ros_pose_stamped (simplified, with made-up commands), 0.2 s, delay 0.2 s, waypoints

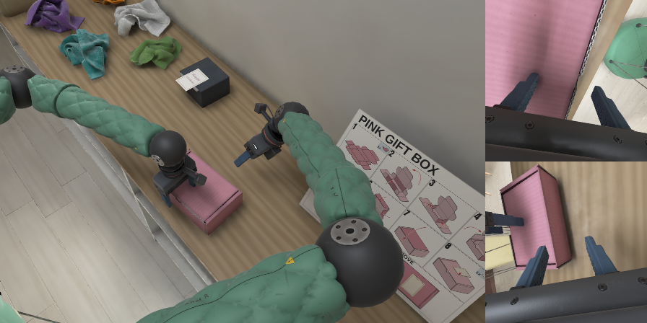R 818 -103 136, -32 44 -84, 92 -5 -38, 56. L 637 -9 84, 0 0 -100, -100 7 0, 80. Base. Camera 310 -502 1037, 45 36 -82, 63 -78 0
right_pose: {position: {x: 0.8177, y: -0.1029, z: 0.1362}, orientation: {x: -0.725, y: -0.627, z: -0.026, w: 0.283}}
right_gripper: {position: 0.0556}
left_pose: {position: {x: 0.6366, y: -0.0092, z: 0.0841}, orientation: {x: -0.681, y: 0.732, z: -0.003, w: 0.001}}
left_gripper: {position: 0.0803}
base: {forward: 0.0000, left: 0.0000, turn_left: 0.000}

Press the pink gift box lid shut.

right_pose: {position: {x: 0.8045, y: -0.1081, z: 0.1390}, orientation: {x: -0.721, y: -0.633, z: -0.029, w: 0.280}}
right_gripper: {position: 0.0156}
left_pose: {position: {x: 0.6630, y: 0.0176, z: 0.1262}, orientation: {x: -0.681, y: 0.732, z: -0.003, w: 0.000}}
left_gripper: {position: 0.0463}
